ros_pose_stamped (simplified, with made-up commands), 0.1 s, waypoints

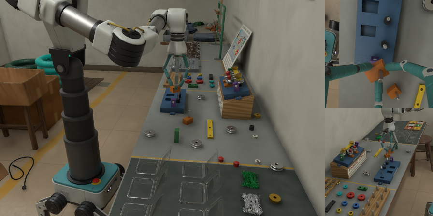R 441 148 126, 0 0 -100, 98 -21 0, 27, tips 0 -20 198, 16 10 198, -18 10 199. Base. Camera 740 -943 544, -29 86 -42, 95 32 0
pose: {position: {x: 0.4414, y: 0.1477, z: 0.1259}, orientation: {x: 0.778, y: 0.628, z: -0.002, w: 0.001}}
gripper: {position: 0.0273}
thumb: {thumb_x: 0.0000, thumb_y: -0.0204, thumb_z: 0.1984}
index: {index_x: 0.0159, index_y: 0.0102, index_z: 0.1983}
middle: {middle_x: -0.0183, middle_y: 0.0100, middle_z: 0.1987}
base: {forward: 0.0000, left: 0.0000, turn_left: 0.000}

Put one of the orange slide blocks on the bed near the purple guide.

pose: {position: {x: 0.4163, y: 0.1804, z: 0.1271}, orientation: {x: 0.886, y: 0.464, z: -0.002, w: 0.000}}
gripper: {position: 0.0128}
thumb: {thumb_x: 0.0000, thumb_y: -0.0074, thumb_z: 0.1945}
index: {index_x: 0.0008, index_y: 0.0009, index_z: 0.1927}
middle: {middle_x: -0.0008, middle_y: -0.0024, middle_z: 0.1917}
